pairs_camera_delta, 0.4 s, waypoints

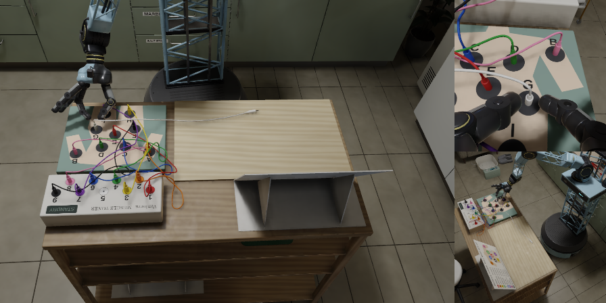R -469 -131 1434, -5 99 10, -99 -4 -9, 20, tips 0 -23 176, 30 124 157, 0 21 178, -30 125 157. Base. Camera 1970, 6 -60 -80

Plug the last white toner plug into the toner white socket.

position x=+24 y=-69 z=-69 rotation rx=+0.0 ry=+0.0 rz=-0.1 grip=+1 thumb thumb_x=+0 thumb_y=+0 thumb_z=+0 index index_x=+0 index_y=+0 index_z=+1 middle middle_x=+0 middle_y=+0 middle_z=+0 ring ring_x=+0 ring_y=+0 ring_z=+0 | base forward=+0 left=+0 turn_left=+0.0
